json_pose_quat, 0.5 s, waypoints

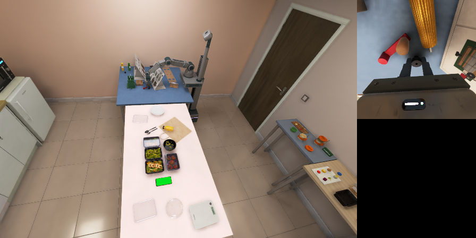R 708 97 22, -6 29 -96, -98 -19 0, 27. Base. Camera 877 2085 1430, -25 -65 -72, -97 22 13
{"arm": {"position": [0.708, 0.097, 0.022], "rotation": [0.093, -0.763, 0.629, 0.115], "gripper": 0.027}, "base": [0.000, 0.000, 0.000]}

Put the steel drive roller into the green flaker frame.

{"arm": {"position": [0.709, 0.092, 0.041], "gripper": 0.045}}
